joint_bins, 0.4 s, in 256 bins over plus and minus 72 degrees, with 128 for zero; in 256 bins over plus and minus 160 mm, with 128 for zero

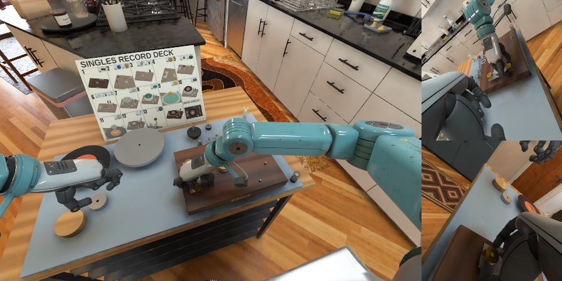R joints 63 41 -78 113 66 -52 -7, 402 -61 58, 0 0 -100, 25 97 0, 18, tips 16 25 107, 17 71 108, 6 44 74. L joints 51 55 -45 131 75 -72 -2, 387 152 174, 1 0 -100, -42 91 0, 19, tips 17 -23 106, 17 -70 108, 6 -44 74. Torso joints 308. Base. Head -18 49. Camera 143 -24 560, 63 -20 -75, -30 -95 0

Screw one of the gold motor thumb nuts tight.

132 128 129 128 136 125 122 56 128 126 128 128 129 128 128 128 128 128 128 128 128 128 128 128 50 128 128 128 128 128 128 128 128 128 128 128 128 128 128 128
